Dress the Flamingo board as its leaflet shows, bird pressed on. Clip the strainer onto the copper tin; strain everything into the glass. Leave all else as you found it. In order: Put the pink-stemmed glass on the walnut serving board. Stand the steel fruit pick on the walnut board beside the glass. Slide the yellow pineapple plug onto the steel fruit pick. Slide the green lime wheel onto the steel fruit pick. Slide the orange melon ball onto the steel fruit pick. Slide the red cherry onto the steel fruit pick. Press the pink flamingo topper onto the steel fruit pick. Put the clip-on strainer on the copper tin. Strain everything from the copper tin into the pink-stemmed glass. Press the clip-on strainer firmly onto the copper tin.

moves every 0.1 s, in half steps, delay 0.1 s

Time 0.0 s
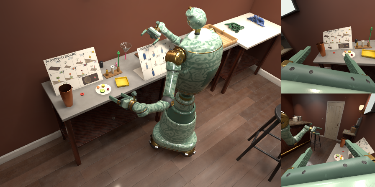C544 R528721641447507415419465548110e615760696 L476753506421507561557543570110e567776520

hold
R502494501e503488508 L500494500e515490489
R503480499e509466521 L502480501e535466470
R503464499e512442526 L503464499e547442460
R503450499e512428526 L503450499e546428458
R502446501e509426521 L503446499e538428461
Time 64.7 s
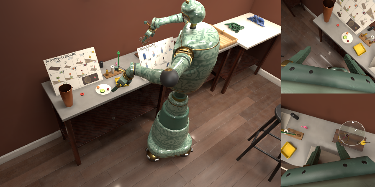C544 R523758700458589518540501592052e615705717 L473742517448583521538500593110e547668455

B535547482
B534546482
B533544483
B531542483
B529539484
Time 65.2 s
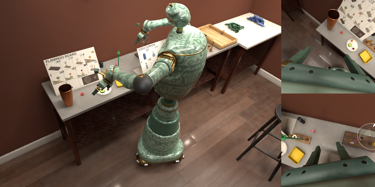C544 R507758688459589520546501589052e600705699 L445742508450583524544500590110e515668442

B526535486
B522531489
B518525491
B514519493
B509513495
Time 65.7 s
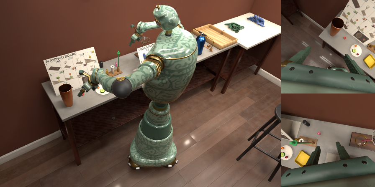C544 R495758680460589522550500587052e588705686 L426742503451583527548500588110e491668434

B504506497
hold
hold
hold
hold
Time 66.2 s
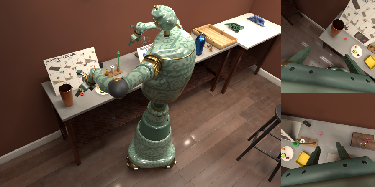C544 R494758679460589522550501587052e586705684 L423742503451583527548500588110e487668433

R497500486
R494502470501498498500
R484506445501496496500
R472510421504494495500
R460514403504492495500
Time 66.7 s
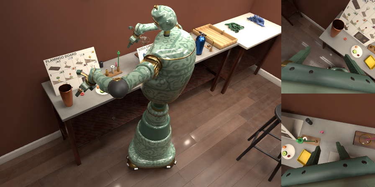C544 R492759671461590522549499587052e582708684 L423742503451583527548500588110e487668433

R448516399502492494500
R441518401502490494500
R437520401502490494500
R436520403501490496500
R436518403501488498500
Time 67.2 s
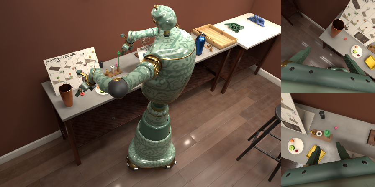C544 R477764646464591521541495591052e558721677 L423742503451583527548500588110e487668433

R434518402502488501500
R434518402502486501500
R436524403499486502500
R438528404499484504500
R442538405498482506500
